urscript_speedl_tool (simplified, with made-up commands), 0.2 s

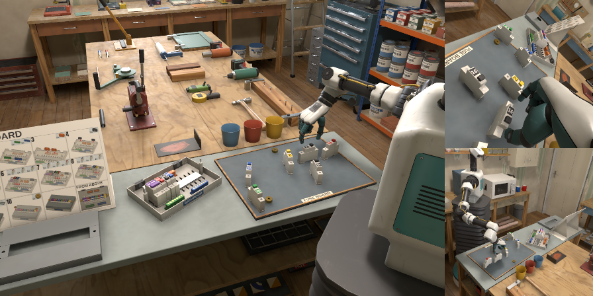R 322 704 1182, 0 100 0, -91 0 -41, 37, tips 15 11 124, 15 82 125, 6 43 74, -10 40 66, -21 39 60. Base. Camera 812, 0 53 85, 100 1 0

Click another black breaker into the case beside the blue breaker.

speedl(in_tool([-0.001, -0.001, 0.083, 0.02, 0.01, 0.00]), a=5)
rq_move(156)
set_thumb([0.000, 0.000, 0.000])
set_index([0.000, 0.000, 0.000])
set_middle([0.000, 0.000, 0.000])
set_ring([0.000, 0.000, 0.000])
set_little([0.000, 0.000, 0.000])
set_base([0.000, 0.000, 0.00])
